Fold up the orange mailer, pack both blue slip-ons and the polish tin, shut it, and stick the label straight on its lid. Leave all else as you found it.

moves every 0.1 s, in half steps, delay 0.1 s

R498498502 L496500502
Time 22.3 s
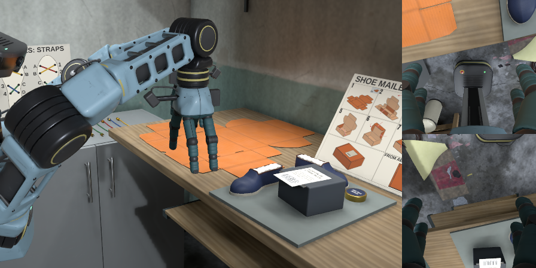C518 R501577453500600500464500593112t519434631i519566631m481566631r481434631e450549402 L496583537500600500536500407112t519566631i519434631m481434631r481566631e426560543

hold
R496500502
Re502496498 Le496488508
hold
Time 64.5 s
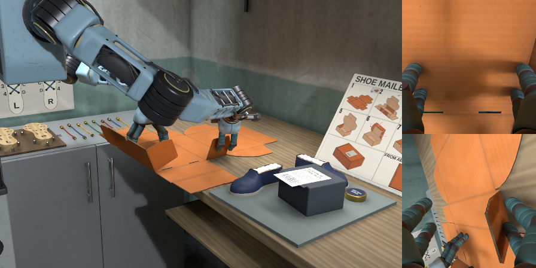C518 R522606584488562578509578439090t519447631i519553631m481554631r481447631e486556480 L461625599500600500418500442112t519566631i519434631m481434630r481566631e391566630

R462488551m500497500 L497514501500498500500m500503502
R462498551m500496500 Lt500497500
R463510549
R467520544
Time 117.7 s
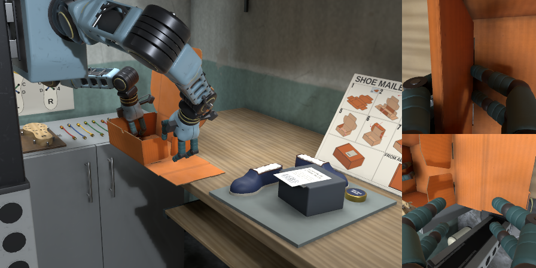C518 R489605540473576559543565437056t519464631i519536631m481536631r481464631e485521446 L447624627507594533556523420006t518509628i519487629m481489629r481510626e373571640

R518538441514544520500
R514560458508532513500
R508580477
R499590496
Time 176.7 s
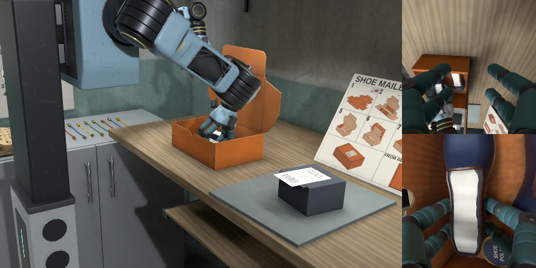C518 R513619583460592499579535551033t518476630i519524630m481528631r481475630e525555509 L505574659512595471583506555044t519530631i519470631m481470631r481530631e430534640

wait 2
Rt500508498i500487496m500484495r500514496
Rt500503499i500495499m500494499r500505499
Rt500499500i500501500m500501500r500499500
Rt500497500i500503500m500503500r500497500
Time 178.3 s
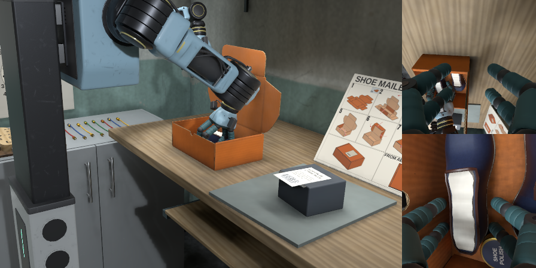C518 R513620583460592499579535551054t518465631i519535631m481535631r481465631e524555509 L505574659512595471583506555044t519530631i519470631m481470631r481530631e430534640

R499442496
R501420496e525470496
R501394498
R501384496502494501500
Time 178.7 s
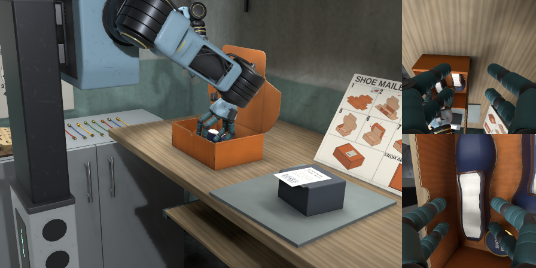C518 R513611583460592500579534551054t518465631i519535631m481535631r481465631e526554507 L505574659512595471583506555044t519530631i519470631m481470631r481530631e430534640

R512398489512470496500
R528422480526440492500
R544446470535416489500
R554458465540404488500
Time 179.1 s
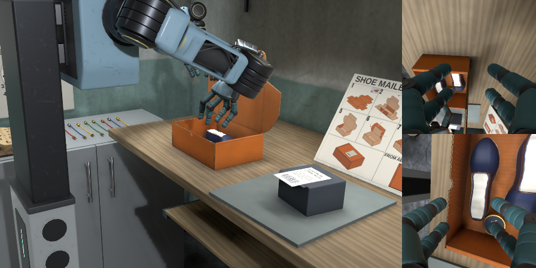C518 R515596582463593500569527567054t518465631i519535631m481535631r481465631e531548505 L505574659512595471583506555044t519530631i519470631m481470631r481530631e430534640

R559466461542402489500
R564468460540400488500
R567470457540400488500
R571470456539400485500
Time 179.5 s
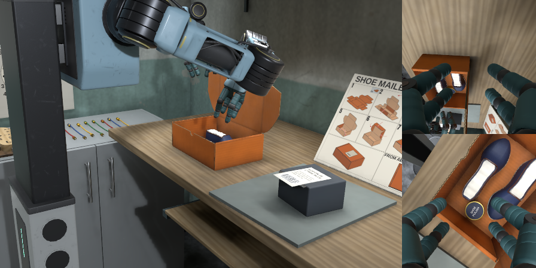C518 R524591577468595503531508595054t518465631i519535631m481535631r481465631e535544499 L505574659512595471583506555044t519530631i519470631m481470631r481530631e430534640

R575470453539400485500e523474449
R575470453539400485500e521472448
R575470453537400483500
R576472454537400483500
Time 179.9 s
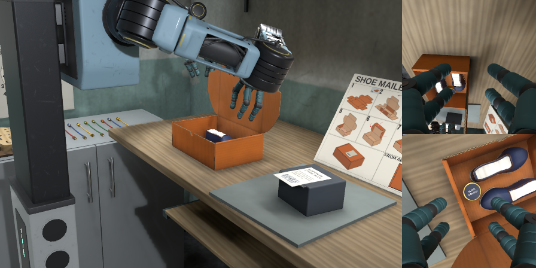C518 R537586570473596508470484594054t518465631i519535631m481535631r481465631e539541490 L505574659512595471583506555044t519530631i519470631m481470631r481530631e430534640

R576470456536402480500
R575472458534404480500
R575472459533404477500
R573472463533406477500
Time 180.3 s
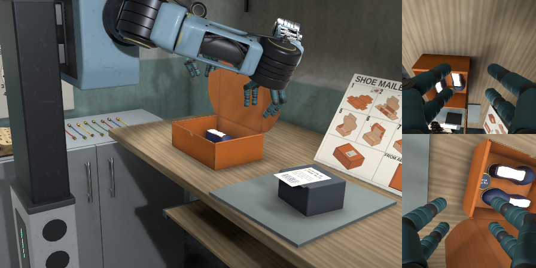C518 R548582564477596514430473566054t518465631i519535631m481535631r481465631e541538482 L505574659512595471583506555044t519530631i519470631m481470631r481530631e430534640

R574472468533406477500
R568474472531412477500
R551480481521434482500
hold
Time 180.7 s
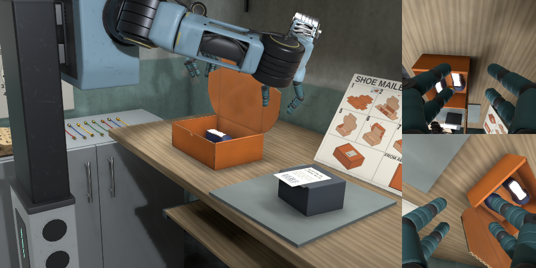C518 R561577558480596521403477512054t518465631i519535631m481535631r481465631e542535477 L505574659512595471583506555044t519530631i519470631m481470631r481530631e430534640

hold
hold
hold
hold
R520490492511472493500
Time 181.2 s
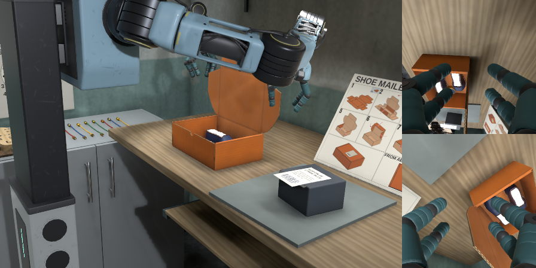C518 R563576558481596521402480501054t518465631i519535631m481535631r481465631e542535477 L505574659512595471583506555044t519530631i519470631m481470631r481530631e430534640

R538484487518448485500
R540484486518448485500
hold
hold
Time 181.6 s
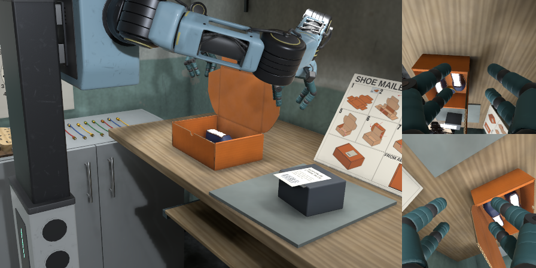C518 R567575557481595524402485484054t518465631i519535631m481535631r481465631e542534476 L505574659512595471583506555044t519530631i519470631m481470631r481530631e430534640

hold
hold
hold
R494498504503490497500t500512500i500488500m500488500r500512500 L504498480504504495500t500495500i500505500m500505500r500495500
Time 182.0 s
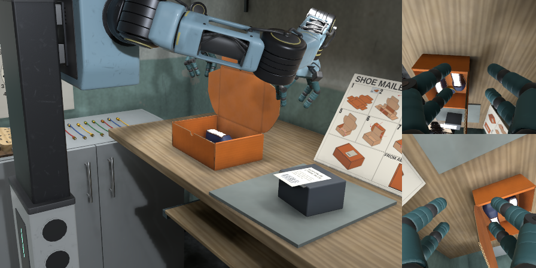C518 R569574556482595525404489475054t518465631i519535631m481535631r481465631e543534476 L505574659512595471583506555044t519530631i519470631m481470631r481530631e430534640

R491498509504478493500t500507499i500489498m500489499r500511498 L513498460507508492500
R485498514508468490500t500503500i500496500m500496500r500504500 L523498442507508492500t500495500i500505500m500505500r500495500
R482500515508466490500t500505500i500495500m500496500r500505500 L530498434t500499500i500502500m500501500r500498500
R482500517508464490500t500512497i500484496m500485496r500516496e502496513 L535498434t500493498i500511497m500510497r500489497
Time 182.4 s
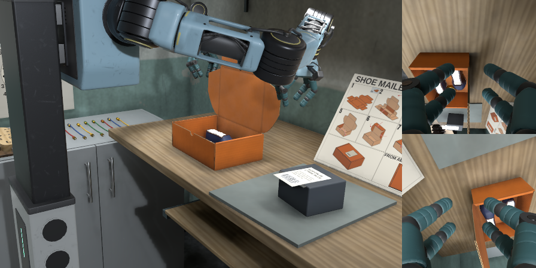C518 R568574558482595525406492466038t518472631i519526631m481526631r481474631e543534476 L507574654514595473585502552035t519526631i519474631m481474631r481526631e429535640

R483500520508466490500t500504500i500497500m500497500r500504500 L536500436t500498500i500502500m500503500r500498500
R477498532t500508498i500488497m500488497r500512497 L532500443t500494499i500509498m500509498r500491498
R467498548504486495500t500497502i500505502m500505502r500495502 L527498452t500501501i500497501m500498501r500503501e520500492
R460498556t500497501 L515498469
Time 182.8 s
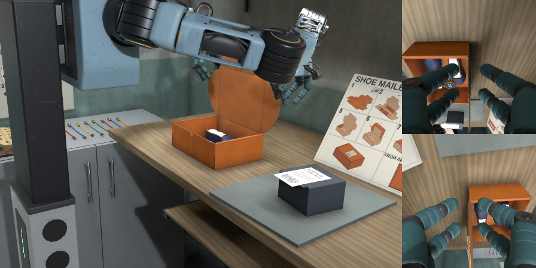C518 R565574562483595526414498449019t518481630i519517629m481517629r481483629e543533478 L513574643515595474586501552023t519521630i519481630m481481630r481519630e432537639

R460498558 Lr500504501
R464498551
R471498543i500502500 Lt500501500
R480498527r500499500 L499498497
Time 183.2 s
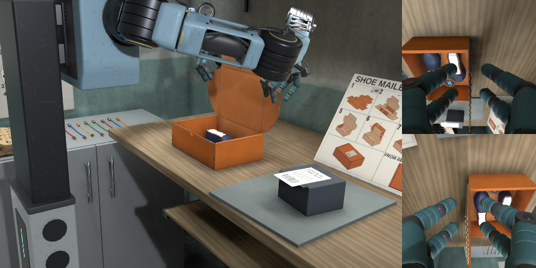C518 R559574571483595526415499447029t518477631i519522631m481523631r481478631e542534485 L515574641515595473586501552029t519522631i519477631m481478631r481523631e433537639

hold
R495500503
hold
hold
hold
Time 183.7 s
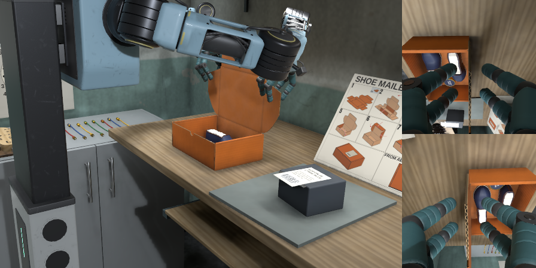C518 R558574574483595526415499447030t518477631i519523631m481523631r481477631e542534488 L515574641515595473586501552030t519523631i519477631m481477631r481523631e433537639

hold
R497498497500504500500t500505500i500495500m500495500r500505500 L497500497501496498500t500495500i500505500m500504500r500495500
R495498496500508500500 L496498494501490498500
R491498495500518500500t500505500i500495500m500495500r500506500 L490498492501480498500t500495500i500505500m500504500r500495500
R486498491501528498500t500505500i500495500m500495500r500506500 L487498489501470498500t500495500i500505500m500504500r500495500
R480498489501546498500t500505500i500495500m500495500r500506500 L482498485501454498500t500495500i500505500m500504500r500495500
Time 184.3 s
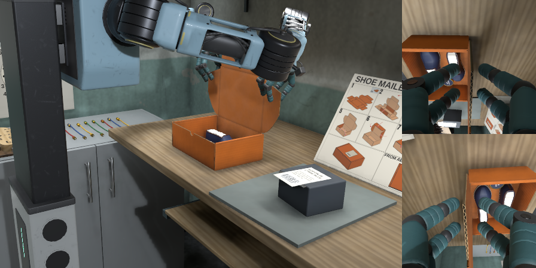C518 R557574574484595526413499451021t518481631i519519631m481519631r481481631e542534487 L515574640517595474583500555021t519518631i519482631m481481631r481518631e431537639

R473498487503562499500t500505500i500495500m500495500r500506500 L477500480501438498500t500495500i500505500m500504500r500495500
R464500488503580497500t500505500i500495500m500495500r500506500 L474498470501418498500t500495500i500505500m500504500r500495500
R457500490503596497500t500500499i500495500m500495500r500506500 L472500463501400496500t500495500i500505500m500504500r500495500
R451500496505610497500t500499500i500495500m500499500r500506500e498508487 L475500454499386496500t500500499i500505500m500504500r500495500
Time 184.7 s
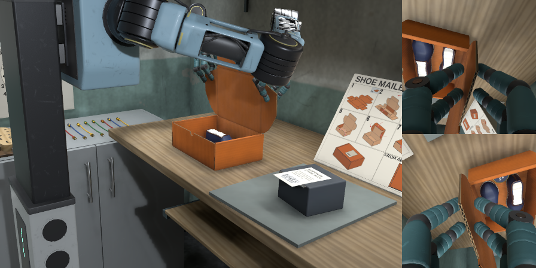C518 R554574572494595530402501479011t518486632i519513631m481514631r481488631e542536481 L512574638525595482563499578010t519513631i519487631m481485631r481513631e424539640

R448502504507618498500i500495500r500506500 L481502449498378493500t500500499i500505500m500499500r500495500
R447502514507626498500i500495500m500500499 L489502444497370491500i500505500r500495500
R449502521509632499500i500497500m500497499r500501500 L498502442497364491500i500503500m500501500r500497500
R453500529511632499500t500514494i500486492m500481492r500515492 L506502443497364491500t500486495i500514493m500518493r500486493
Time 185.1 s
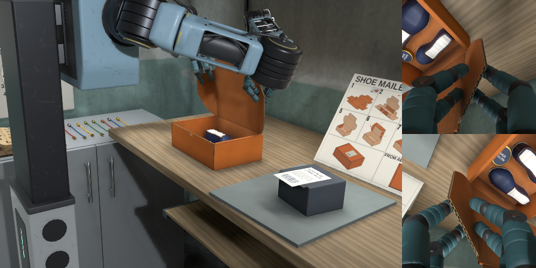C518 R547575572515594530408502539010t519481632i519508631m481514632r481495631e542537481 L509575632533594502503497600008t519517632i519493631m481484631r481507631e417541641

R459502529511624497500t500524488i500473482m500468482r500528481 L511502447497372489500t500476489i500527482m500532483r500474482
R459508516518590489500t500530483i500467473m500462473r500537468 L501508454503406480500t500471483i500533473m500537474r500466472
R454514498522552478500t500524486i500471476m500465474r500538467 L482514460510446470500t500475485i500530475m500533476r500465471
R449522481527520465500t500523487m500467476r500537469 L465524461519478462500m500530478r500464470
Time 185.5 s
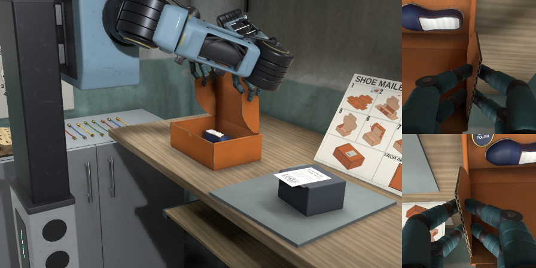C518 R541575576533593518452500588000t518488629i519501628m481507630r481494631e539541493 L510575625530592523439500579000t519511630i519499629m481493629r481506630e424546637

R446532472529506457500m500468477 L454532461527494456500i500530475r500465472
R445540469532500456500t500523488 L452540461530500455500
R447546470532498454500 L453546463530502453500
R450550473532498454500 L457552465530502453500
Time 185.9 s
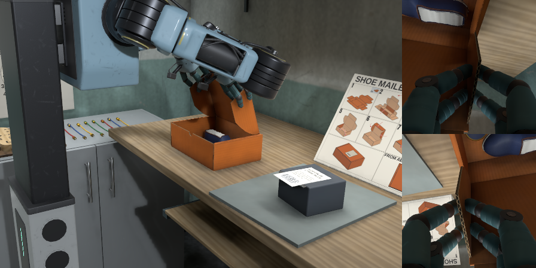C518 R534579572554580528461495592000t518488629i519501628m481506629r481494631e538545489 L503579620547580538431505573000t519511630i519499629m481493629r481506630e413550637

R456556475530498453500e482536492 L460556468530502453500
R461558479530500455500 L465560472530502455500
R466558482527498458500 L471560473528502459500
R469558485526498460500m500469477r500538468 L476560477528502461500
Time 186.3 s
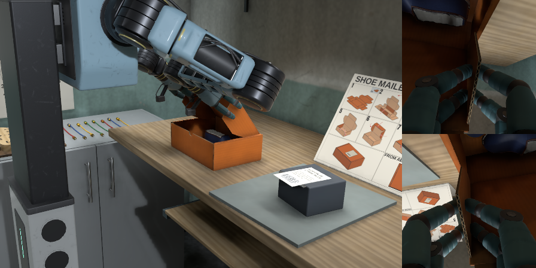C518 R528586568572557540458490590000t518488629i519501628m481507629r481494631e535551486 L497586616565557550434511574000t519511630i519499629m481493629r481506630e401553634

R475556487525498462500 L480558479525502464500
R478552491522498465500 L483554482523502468500t500477487m500529480r500465471e487530475
R483546494518498472500 L487548483520502473500
R489532496511498480500 L492534487514502484500
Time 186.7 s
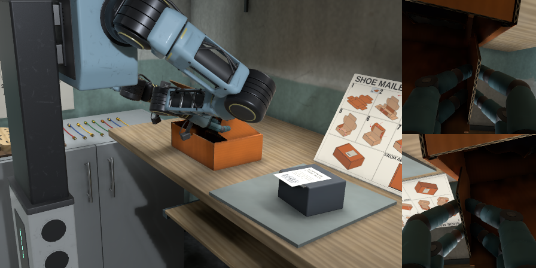C518 R524594566582534546456486589000t518488629i519501628m481506629r481494631e531557487 L493594613575534557436514576000t519511630i519499629m481494629r481506630e396558630

L497522491507502492500
hold
hold
Rt501522488m500470478r500539467
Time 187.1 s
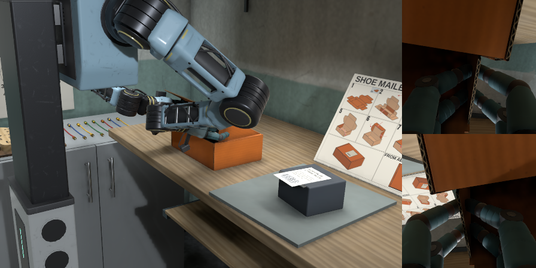C518 R523598565584524548454485588000t518488630i519501628m481506629r481494631e528560488 L492598612578524558438516577000t519511630i519499629m481494629r481506630e395560628

hold
Rt500512495i500484490m500483491r500523486 Lt500488495i500517489m500515492r500479488
Rt499500500i500499500m500500501r500499500 Lt501500500i500501500m500499500r500499500
Rt500498500i500502500m500502500r500498500 Lt500502500i500498500m500498500r500502500
Rt500497500i500504500m500505500r500497500 Lt500504500i500496500m500496500r500504500
Rt500490500i500517501m500514501r500486499 Lt500510499i500483500m500488501r500513499
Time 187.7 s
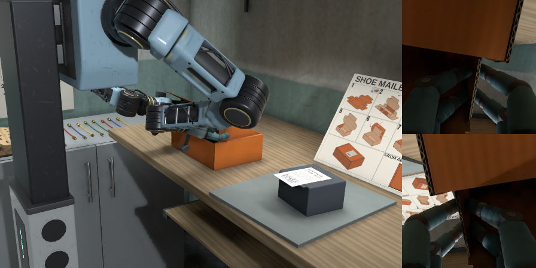C518 R523598565584524548454485588001t518485630i519502628m481507629r481490632e528560488 L492598612578524558438516577001t519514631i519497629m481493629r481510631e395560628

Rt500488500i500518502m500518501r500483498 Lt500512500i500482501m500484502r500515499
Rt501488500i500516502m500517501r500486499 Lt500511500i500485502m500488502r500513500
R500500500500500500500t500497501m500507501r500495500 Lt500504500r500506500
R499500497t500503500 Lt500498501i500496501r500501501
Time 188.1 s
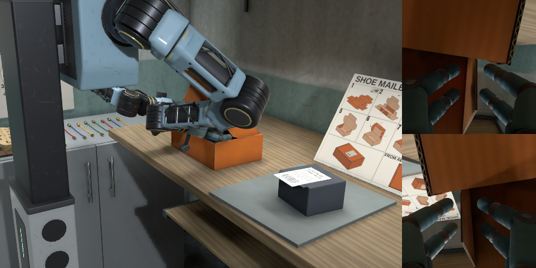C518 R523598565584525548454485587031t519472631i519519630m481524630r481475631e528560489 L493599612578525558438515577031t519527631i519480630m481479630r481523631e396561628

Rt500505500m500499500r500502500
Ri500502501m500499500 Lt500497500
Rm500499500r500501500 Li500499500m500499500
Lt500499500
hold
R497498497t500494500i500506500m500506500r500494500 L497498495t500506500i500493500m500493500r500506500
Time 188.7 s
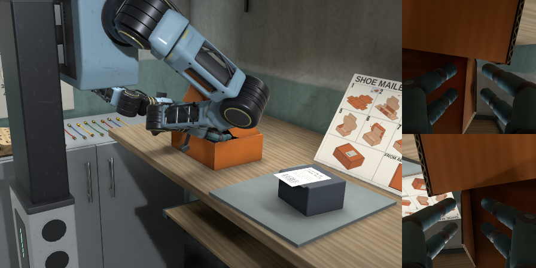C518 R523598565584525549454485587031t519477631i519523631m481523631r481477631e528560488 L493599612578525558438515577030t519523631i519477631m481477631r481524631e396560628

R488496492 L489494490
R474492483e486520485 L475490479
R453486472r500497500e472536472 L456486467
R441482457e461546458 L438482458
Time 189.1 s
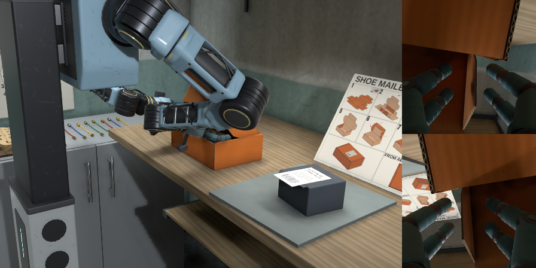C518 R521598564584525549454485587042t519471631i519529631m481529631r481471631e528561488 L491598610578525558438515577042t519529631i519471631m481471631r481529631e395560628

R448484434i500501500e463542433 L420484475
R471490415503502503500e471530404 L411488500506500500500
R520498420510510528500e483508379 L430478502532502506500
R568504442517520556500e502480379 L460462487561502514500
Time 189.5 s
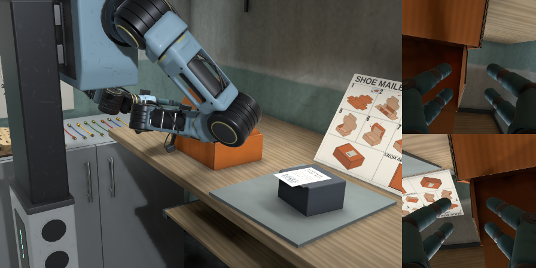C518 R513596556583526549454485587043t519471631i519529631m481529631r481471631e523568479 L480596607578525558438514577043t519529631i519471631m481470631r481529631e389557628

R606504466522536575500e517462404 L490442465582502521500
R629502480524548580500e525454437 L511428449590500526500
R638500489523560577500e527460469 L524418441590498528500
R640498496520568574500e527468494 L530414436587498529500
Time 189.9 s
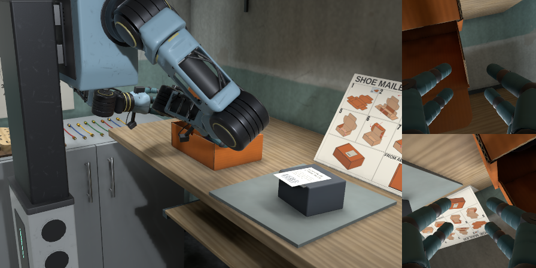C518 R530597548576553537482462591043t519471631i519529631m481529631r481471631e524564463 L476586603577508563440474576043t519529631i519470631m481470631r481529631e389559627

R639494502521574570500 L532410435585496528500
R630494507523576569500 L535408434584494528500
R614494519529578564500e520490547 L537404434584494528500
R593494531532578561500e516496560 L541402434583492530500
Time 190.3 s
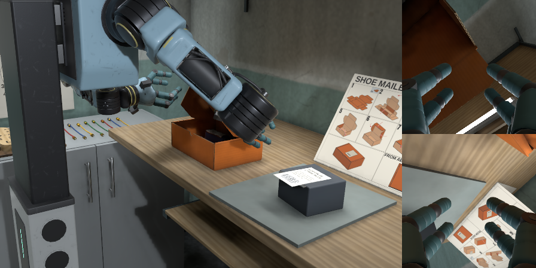C518 R551598549562577516535455582043t519471631i519530631m481529631r481470631e528560463 L481572593576491565447434554043t519529631i519470631m481470631r481529631e397568621

R568494550536580556500 L549400436585492530500
R543494567540582551500 L556398439587492531500e580522476
R518492584541586543500 L571396444591494530500e586510489
R501492597541588535500 L577400452592494528500
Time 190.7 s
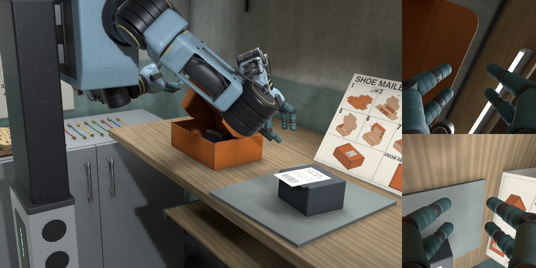C518 R563597556541591510578460547043t519471631i519530631m481529631r481470631e529560474 L490556583576476560459410516043t519529631i519470631m481470631r481529631e407573616

R487490609539592528500 L562426466569496521500
R476490616539594523500 L536456480
R467488620539594521500 L513480492518502504500
R462488620539596517500 L501492496
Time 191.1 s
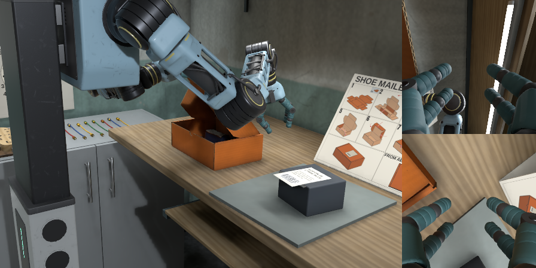C518 R561596574530595512595471494043t519471631i519530631m481529631r481470631e525563493 L499545578578465552470406482043t519529631i519470631m481470631r481529631e418574615

R458492619537596515500
R459496611534592513500e452480600
R467498580525566508500
R479498544516538503500
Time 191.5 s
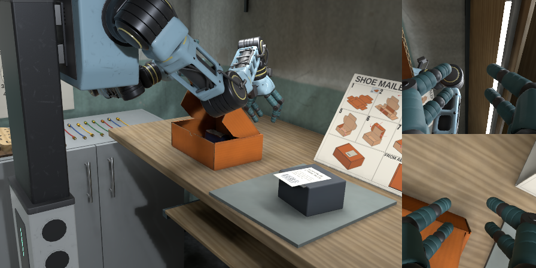C518 R556595590528595515584484448043t519471631i519530631m481529631r481470631e518561511 L499545577579464551470407481043t519529631i519470631m481470631r481529631e418573615

hold
hold
hold
hold
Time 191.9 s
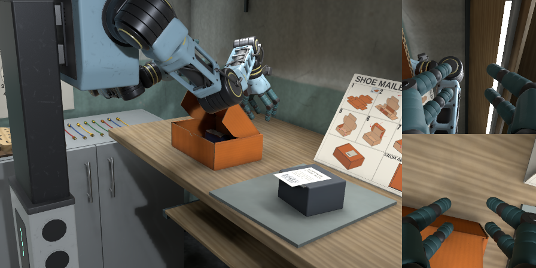C518 R554595596529594517574490433043t519471631i519530631m481529631r481470631e515560515 L499545577579464550469407481043t519529631i519470631m481470631r481529631e418573615

R486504529511530506500
R475512555520554511500
R467534556520554511500
R468550538
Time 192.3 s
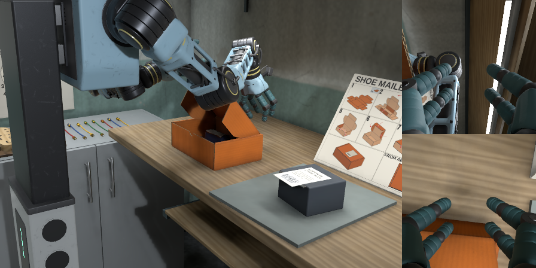C518 R552597601528594518562496422043t519471631i519530631m481529631r481470631e513559518 L499545577579464550470407481043t519529631i519470631m481470631r481529631e418573615

R478546516
hold
hold
hold
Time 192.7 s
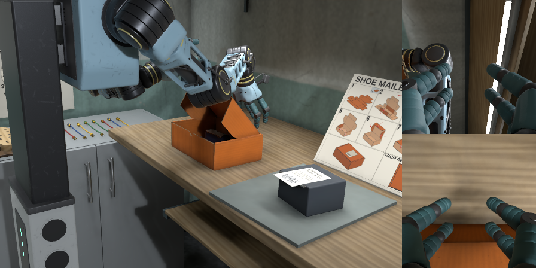C518 R549603604528594518554500416043t519471631i519530631m481529631r481470631e509559522 L499545577579464550469407481043t519529631i519470631m481470631r481529631e418573615

hold
hold
R492512493 L511510506
R486524491 L522522511500498500500
R485526489 L523532512
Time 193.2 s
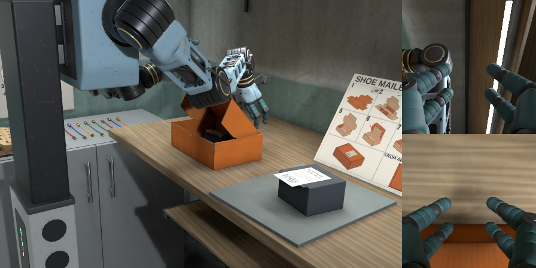C518 R548604604529594519554500416043t519471631i519530631m481529631r481470631e509560522 L500545578579464550469407481043t519529631i519470631m481470631r481529631e419573615

R488518492 L515536507
L501540498
R497504497 L490542492
L488546492
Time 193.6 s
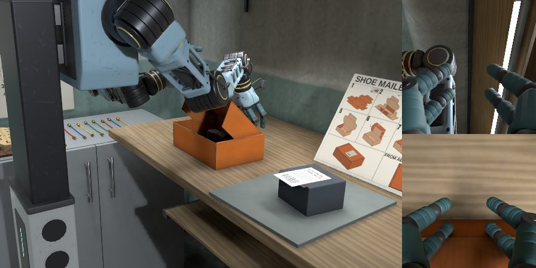C518 R547607603529594519554500416043t519471631i519530631m481529631r481470631e508562520 L501551579578464551470407481040t519529631i519473631m481474631r481529631e418573615

L492544493i500496501m500495501
L499534497503500499500i500495501m500494501
L504522501i500493501m500492501
Li500493500m500491500
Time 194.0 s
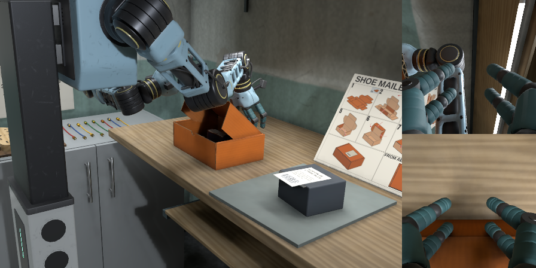C518 R547607603529594519554500416043t519471631i519530631m481529631r481470631e508561520 L499556577579466551471406482039t519529631i519474631m481475631r481529631e416575614

Li500492500m500491500
Lm500492500
Rm500501500 Li500495500m500493500
hold
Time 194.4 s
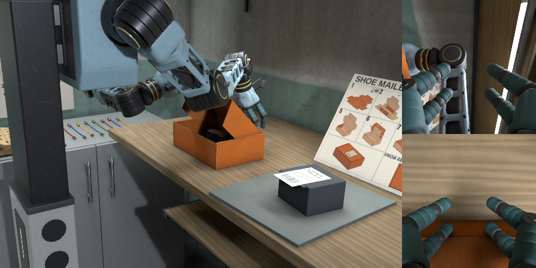C518 R547607603529594519554500416043t519471631i519530631m481529631r481470631e508562520 L499557577579466551471406482045t519529631i519469631m481470631r481529631e416575614

hold
Li500499500
L501500498507500492500m500497501
L496502494516500478500i500500499m500498501e513494504
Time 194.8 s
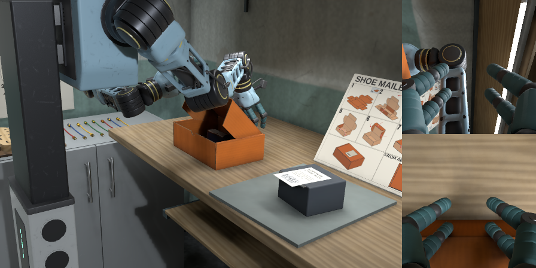C518 R547607603529594519554500416043t519471631i519530631m481530631r481470631e508562520 L499557577579466551471406482046t519529631i519468631m481468631r481529631e416575614

L490506492524500466500i500501500
Rm500501501 L487512489529500457500m500499500
L490518492527500458500m500500499
L499522497520500471500i500499500
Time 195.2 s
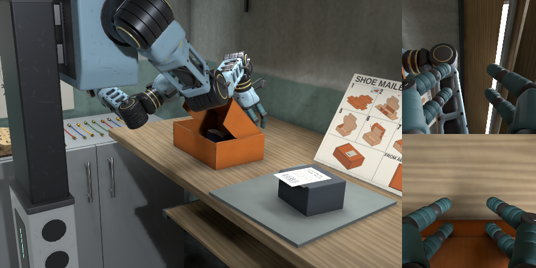C518 R547607603529594519554500416043t519471631i519530631m481530631r481470631e508561520 L497558576572448547456414472044t519529631i519470631m481469632r481529631e418574614

L507526504i500499500
L514530509i500499500
L516532509
L519532513
